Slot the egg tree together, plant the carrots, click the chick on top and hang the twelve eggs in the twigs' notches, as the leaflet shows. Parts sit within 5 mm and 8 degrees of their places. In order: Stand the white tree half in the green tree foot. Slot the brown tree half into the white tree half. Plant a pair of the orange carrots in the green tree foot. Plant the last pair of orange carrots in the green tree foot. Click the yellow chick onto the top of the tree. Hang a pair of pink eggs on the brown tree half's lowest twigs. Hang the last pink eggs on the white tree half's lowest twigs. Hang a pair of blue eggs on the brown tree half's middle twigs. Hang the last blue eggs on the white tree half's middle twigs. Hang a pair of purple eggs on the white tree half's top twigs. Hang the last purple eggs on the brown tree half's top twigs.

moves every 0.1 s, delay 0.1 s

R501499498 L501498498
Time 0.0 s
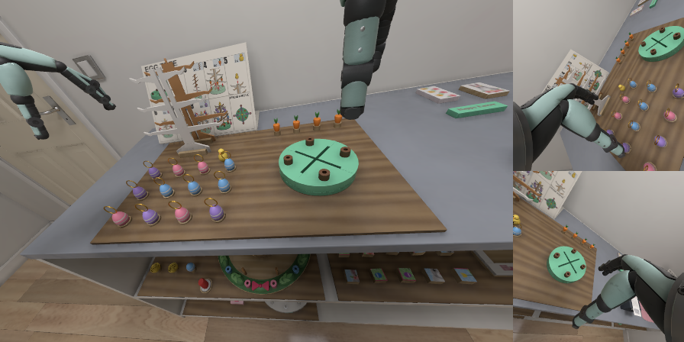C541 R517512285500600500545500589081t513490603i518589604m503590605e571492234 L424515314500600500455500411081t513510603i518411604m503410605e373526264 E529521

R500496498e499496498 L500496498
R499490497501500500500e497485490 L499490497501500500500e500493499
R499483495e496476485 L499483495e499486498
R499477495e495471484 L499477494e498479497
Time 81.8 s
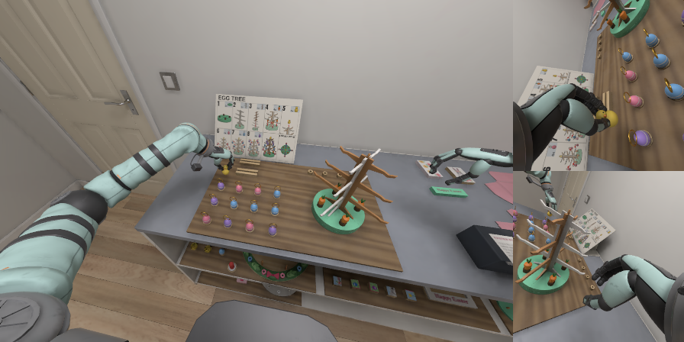C545 R626585328470595502452483586028t513519605i520559605m505560605e633564241 L468614368494599516409501458010t513471604i520448606m504448605e404580299 E510541

hold
hold
hold
hold
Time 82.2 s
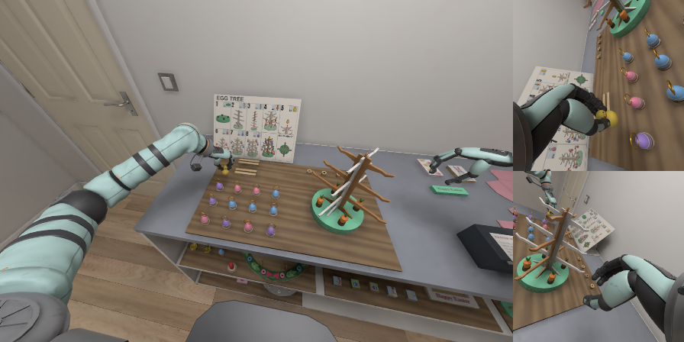C545 R624586328469595502452482586028t513519605i520559605m505560605e629564240 L467613368493598516409500458010t513471604i520448606m504448605e400580298 E510541

hold
hold
hold
L513491496499504500500
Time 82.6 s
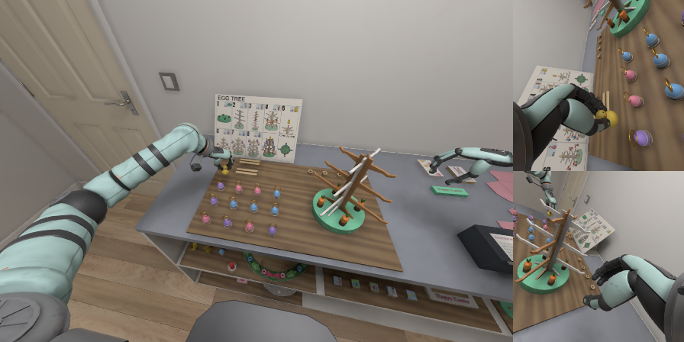C545 R625585328469595502452483586028t513519605i520559605m505560605e630564240 L467614368493599516409500458010t513471604i520448606m504448605e401580298 E510541

L526484493497508499500
L535478491496510499500
L541473490496512499500
L544469490497514499500
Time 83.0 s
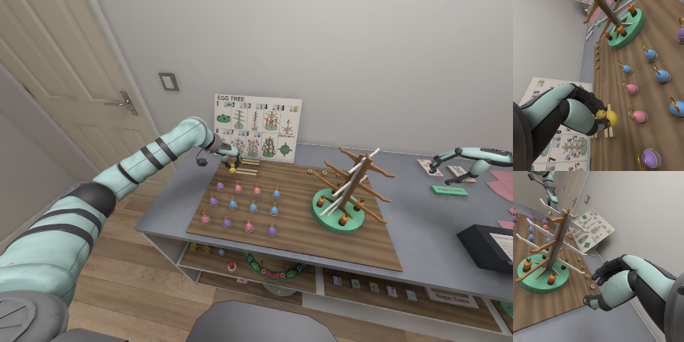C545 R625585328469595502452483586028t513519605i520559605m505560605e630564241 L480607365495599512405499470010t513471604i520448606m504448605e410576305 E510541

L543468490498514499500
L543468489499512498500
L543470488499510498500
L543472487500508499500
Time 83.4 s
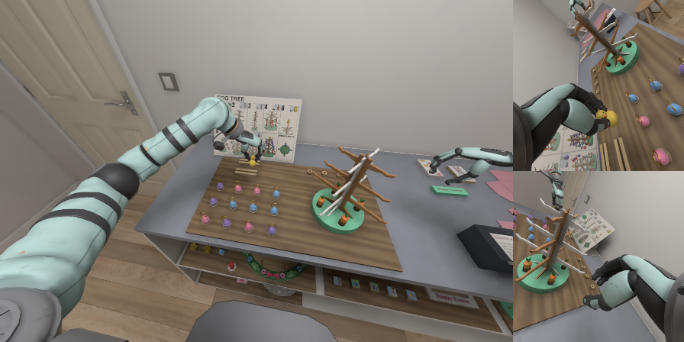C545 R625586328469595502452483586028t513519605i520559605m505560605e630564240 L499593360499600510401500489010t513471604i520448606m504448605e424568313 E510541

L544473485501506499500
L545475484501505499500
L545477484500505499500
L545478483500504499500
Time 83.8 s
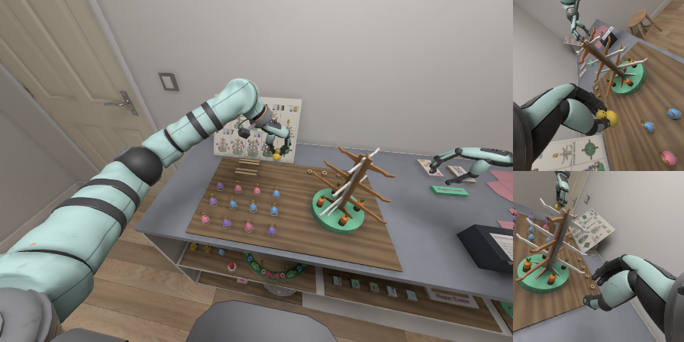C545 R625585328469595502452483586028t513519605i520559605m505560605e630564240 L520582354501600510400501499010t513471604i520448606m504448605e439561316 E510541

L546478483501503498500
L546479483501503498500
L546480482500503499500
L546480482500503499500
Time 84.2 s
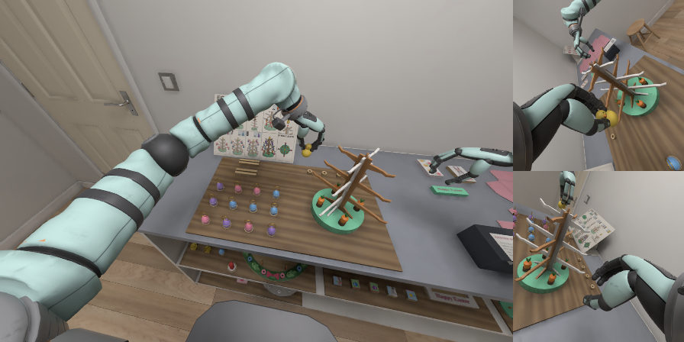C545 R624586328469595502452483586028t513519605i520559605m505560605e630564240 L541574347502600510400502504010t513471604i520448606m504448605e457553315 E510541

L546480482501503499500
L547481482501503498500
L545482483501503498500
L537486486501504498500
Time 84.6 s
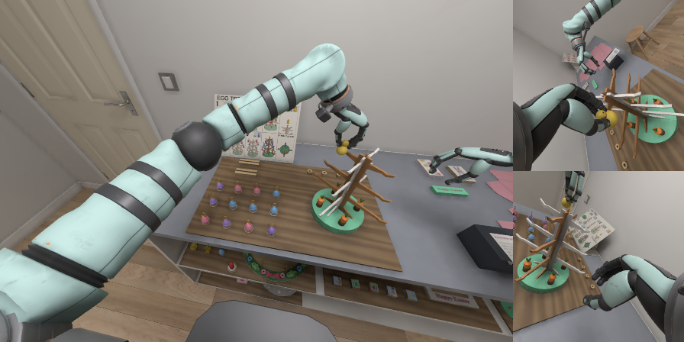C545 R624586328469595502452483586028t513519605i520559605m505560605e630564240 L562566340504600509400503509010t513471604i520448606m504448605e478544308 E510541

L527490489500504499500
L513494493
L502497497501500499500
L497498500
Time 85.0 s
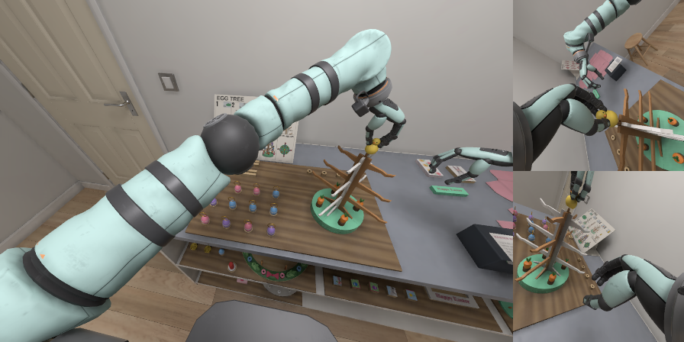C545 R624586328469595502452483586028t513519605i520559605m505560605e629564241 L573563336504600509401503513010t512471604i520448606m504448605e487539301 E510541

hold
Lt501487495i498510496m501507497
hold
hold
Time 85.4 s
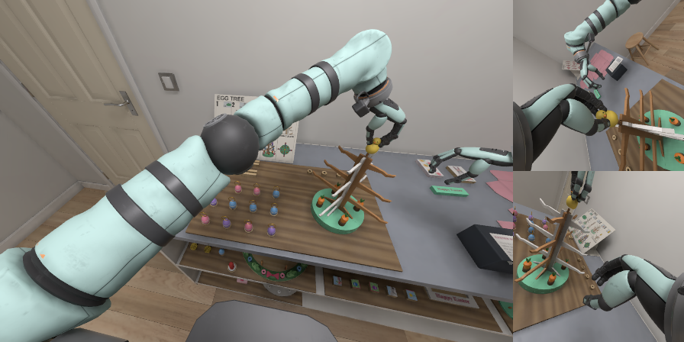C545 R624585328469595502452483586028t513519605i520559605m505560605e630564240 L573563336505599509401504513010t512471604i520449605m505448605e488539301 E510541

hold
L496499498
L495498497
hold
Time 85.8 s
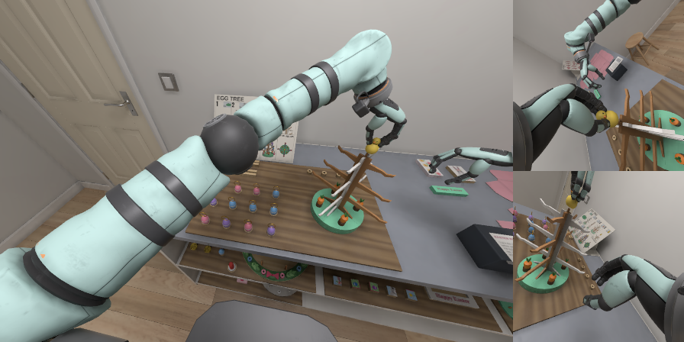C545 R624586328469595502452483586028t513519605i520559605m505560605e629564241 L572563336505599509401504513010t512472604i519449605m506448605e486540302 E510541

hold
L498499498
hold
L498499499501499499500
L497499499502497497500
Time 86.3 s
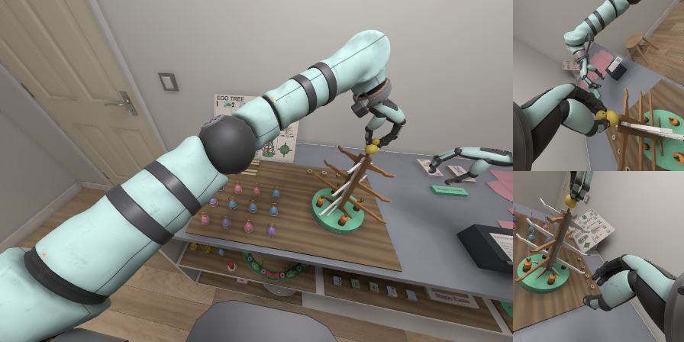C545 R624586328469595502452483586028t513519605i520559605m505560605e630564240 L572563336505599510401504513010t512472604i519449605m506448605e486540303 E510541

L496500499502496495500
L496501499502497495500
L497502499501498496500e492504506
L498506498
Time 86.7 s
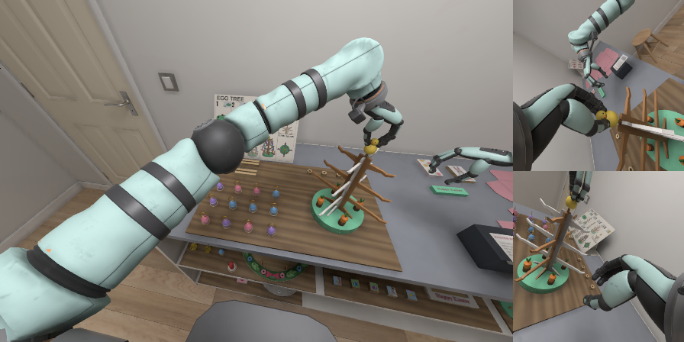C545 R624585328469595502452483586028t513519605i520559605m505560605e630564240 L572564336511599513401510508010t512472604i519449605m506448605e480544307 E510541

L498506498
L498503498500500500500t503486495i499508497m499506498
hold
hold
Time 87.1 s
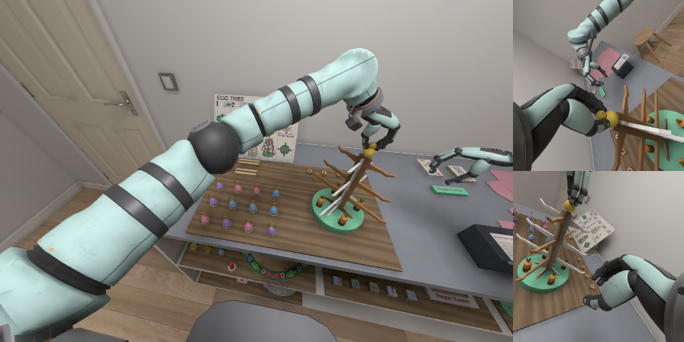C545 R624585328469595502452483586028t513519605i520559605m505560605e630564240 L572566336511598513401511508010t512471604i520449605m505448605e479545307 E510541

L498500499500499500500
L498503499499498500500
L499504498
L499504498
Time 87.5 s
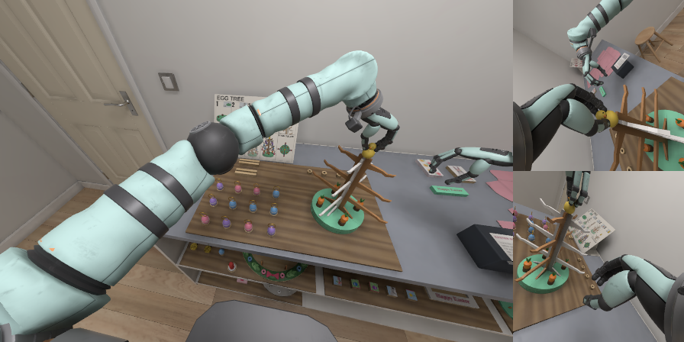C545 R624585328469595502452483586028t513519605i520559605m505560605e630564241 L572567336511599513401511506010t512471604i520449605m505448605e479546308 E510541

L499506499
L499507500
L499508500
hold
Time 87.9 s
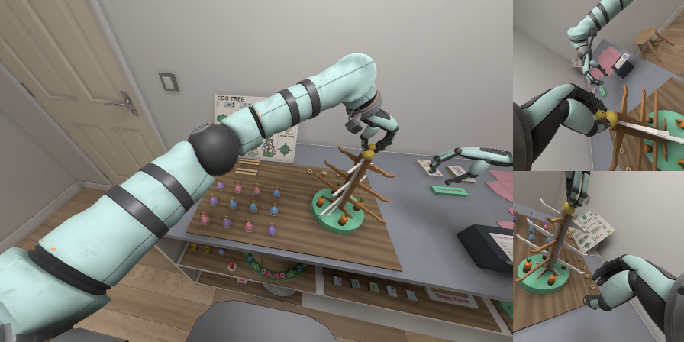C545 R625585328469595502452483586028t513519605i520559605m505560605e630564241 L572567336512598513401511506010t512471604i520449605m505449605e479546308 E510541

Lt502486495i499507498m500507497
L499508500
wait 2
L500503500
L500500499
L499500499
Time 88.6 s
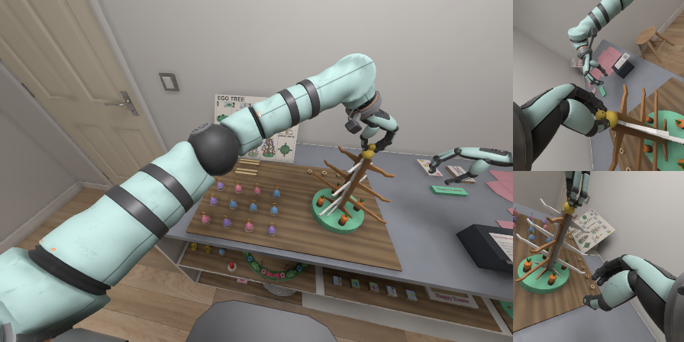C545 R625585328469595502452483586028t513519605i520559605m505560605e630564241 L572567337512599513401511506010t512471603i520449605m505448605e479546308 E510541

hold
hold
L498498498
hold
